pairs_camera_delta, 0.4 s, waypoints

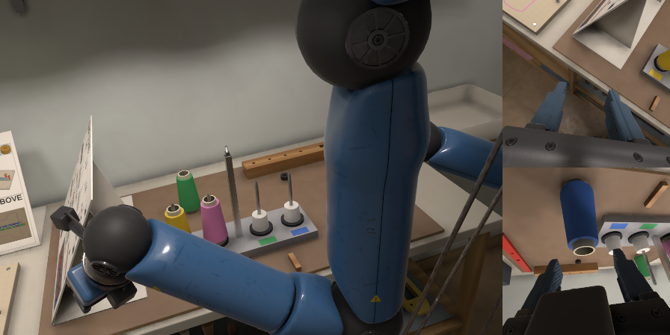R 221 55 946, -29 45 84, -80 37 -47, 70. L -228 189 680, -35 48 80, 72 -41 56, 52. Base. Camera 694, -10 -86 -51

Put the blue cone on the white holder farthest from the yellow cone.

R: position x=+3 y=+42 z=+28 rotation rx=+0.0 ry=+0.1 rz=+0.0 | L: position x=+0 y=+0 z=+0 | base forward=+0 left=+0 turn_left=+0.0
